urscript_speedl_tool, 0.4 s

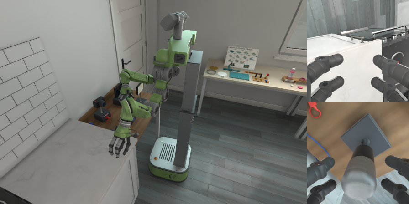R -235 901 1205, -3 98 -20, 84 13 53, 69, tips 18 -39 147, 18 46 146, -18 42 146, -18 -41 146. L -183 754 572, -24 84 -49, -43 -54 -72, 40, tips 18 28 146, 18 -28 146, -18 -28 147, -18 28 147. Base. Camera 1111, 0 60 80, 100 0 0

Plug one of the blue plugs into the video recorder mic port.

speedl(in_tool([-0.007, -0.014, -0.101, 0.07, -0.01, 0.05]), a=5) # right
rq_move(125) # right
set_thumb([0.000, 0.000, 0.000]) # right
set_index([0.000, -0.009, 0.000]) # right
set_middle([0.000, 0.000, 0.000]) # right
set_ring([0.000, 0.000, 0.000]) # right
speedl(in_tool([0.008, 0.008, -0.001, -0.01, 0.00, 0.01]), a=5) # left
rq_move(173) # left
set_thumb([0.000, 0.000, 0.000]) # left
set_index([0.000, 0.000, 0.000]) # left
set_middle([0.000, 0.000, 0.000]) # left
set_ring([0.000, 0.000, 0.000]) # left
set_base([0.000, 0.000, 0.000])
